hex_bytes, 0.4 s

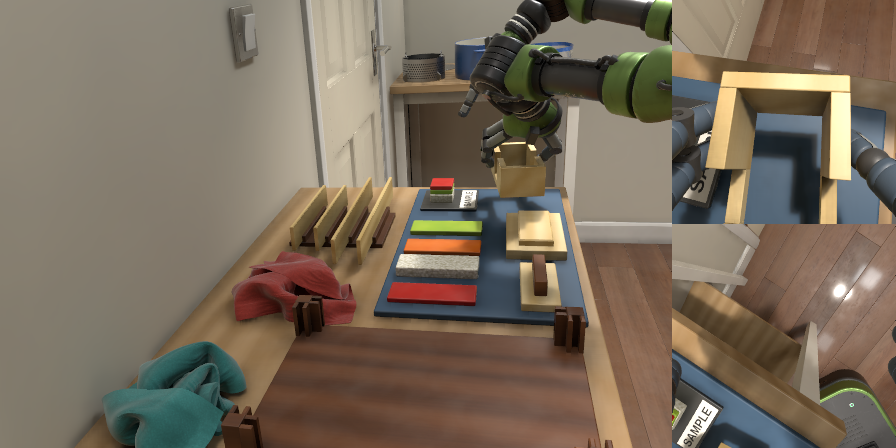R 300 290 1272, -20 97 13, 91 13 40, 126, tips 0 -75 146, 12 74 147, -12 74 147. L 290 338 1080, -5 76 65, 98 16 -10, 66, tips 0 42 145, 12 -43 146, -12 -41 146. Base. Camera 427, -3 37 93, 100 9 0

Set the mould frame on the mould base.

80080080080080080000080080080080080080080080080048C8675717598298C996B800800800800800800800800800800800800
